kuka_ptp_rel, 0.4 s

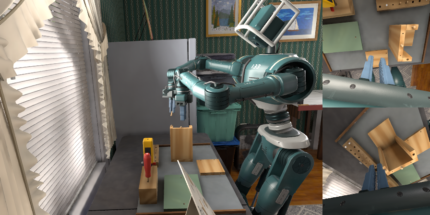R joints 104 45 -108 99 -78 69 -13, 493 -173 1020, 8 19 -98, -90 44 1, 6. L joints 82 15 -77 92 82 -101 54, 449 12 1030, 0 0 -100, -35 -94 0, 15. Torso joints 445. Base. Camera 555 1122 1351, 0 -97 -23, -100 1 -4

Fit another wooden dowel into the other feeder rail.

R: PTP_REL {A1 1.04, A2 2.44, A3 0.95, A4 9.03, A5 -6.37, A6 0.23, A7 -23.67}
R: GRIP(0.0)
L: PTP_REL {A1 -0.11, A2 0.03, A3 -0.08, A4 0.03, A5 -0.11, A6 0.11, A7 -0.01}
SET_torso({t1 1.2})
